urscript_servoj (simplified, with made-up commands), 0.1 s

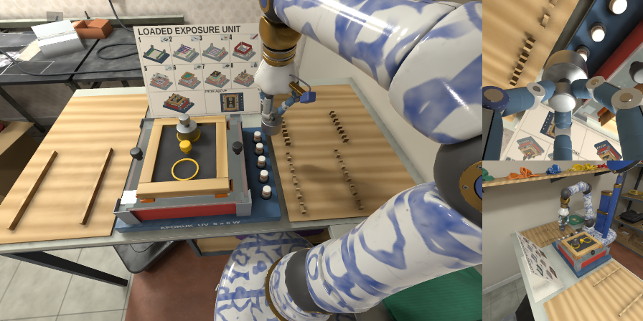R joints 100 13 121 98 -19 83 -67, 418 29 205, 14 -8 -99, 2 100 -8, 20, tips 0 -16 144, 14 9 146, -17 10 146. Torso joints 334. Base. Head -5 53. Camera 14 145 550, 60 -5 -80, -9 -100 0
servoj([1.7533, 0.2348, 2.1186, 1.7191, -0.3293, 1.4500, -1.1655])
rq_move(220)
set_thumb([0.000, -0.016, 0.144])
set_index([0.014, 0.009, 0.146])
set_middle([-0.017, 0.010, 0.146])
set_torso([0.334])
set_base([0.000, 0.000, 0.0000])
set_head([-0.0857, 0.9261])

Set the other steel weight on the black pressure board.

servoj([1.7427, 0.2366, 2.2371, 1.7038, -0.3159, 1.5021, -1.0490])
rq_move(176)
set_thumb([0.000, 0.021, 0.114])
set_index([-0.031, -0.016, 0.093])
set_middle([0.029, -0.017, 0.091])
set_base([0.000, 0.000, -0.0002])
set_head([-0.0882, 0.9257])
